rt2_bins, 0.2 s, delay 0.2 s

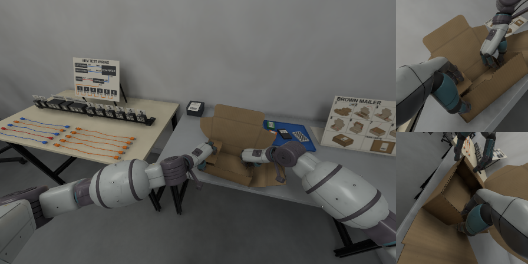R 709 -131 26, 34 -6 -94, 25 97 3, 0, tips 22 46 153, 29 64 154, 6 63 153. L 641 74 87, 44 -17 -88, -82 32 -47, 67, tips 22 -14 153, 31 -101 155, 6 -101 154. Base. Camera 201 20 656, 73 18 -66, 24 -97 0

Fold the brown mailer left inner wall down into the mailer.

0 128 128 128 128 128 128 254 128 128 128 128 128 128 128 128 128 130 127 122 138 153 129 119 128 127 128 127 127 127 128 128 128 128 128 128
